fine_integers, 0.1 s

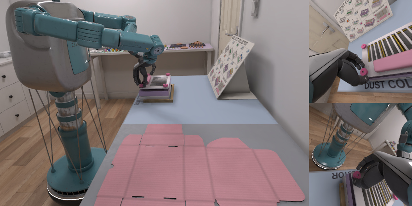R 486 -101 94, -1 1 -100, -72 69 1, 30, tips 15 25 124, 24 69 125, 6 70 125. L 489 97 94, -1 -1 -100, -90 -44 1, 30, tips 15 -25 124, 24 -69 125, 7 -70 126. Base. Camera 683 -1117 418, -12 91 -39, 99 11 -6
48583,-10050,9417,-12338,28886,230,2957,1484,2485,12399,2388,6916,12495,620,6968,12531,48869,9733,9408,26555,-16538,21,2975,1524,-2452,12383,2407,-6871,12507,653,-6984,12558,0,0,0

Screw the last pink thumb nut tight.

48597,-10073,9417,-17727,25910,-36,2948,1500,2496,12404,2386,6922,12493,620,6868,12531,48875,9750,9408,29380,-11080,-21,2932,1528,-2509,12368,2406,-6843,12503,653,-6784,12558,16,0,0
